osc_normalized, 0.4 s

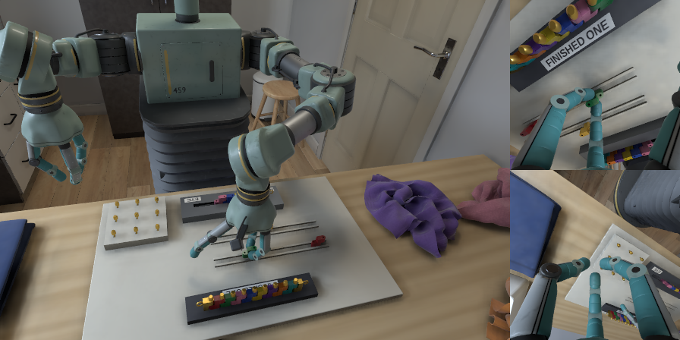R 418 -286 164, 0 0 -100, 1 100 0, 18, tips 0 -17 146, 14 9 146, -14 9 146. L 586 45 44, 2 0 -100, -2 -100 0, 74, tips 0 111 126, 10 -4 147, -12 -5 147. Base. Camera 987 -84 584, -75 24 -62, 26 96 6

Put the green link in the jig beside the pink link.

[0.000, 0.000, 0.000, 0.000, 0.000, 0.000, 0.74, 0.000, 0.000, 0.000, 0.000, 0.000, 0.000, 0.000, 0.000, 0.000, -0.422, -0.158, 0.090, -0.038, -0.271, 0.001, 0.16, 0.000, 0.000, 0.000, 0.000, 0.000, 0.000, 0.000, 0.000, 0.000, 0.000, 0.000, 0.000]
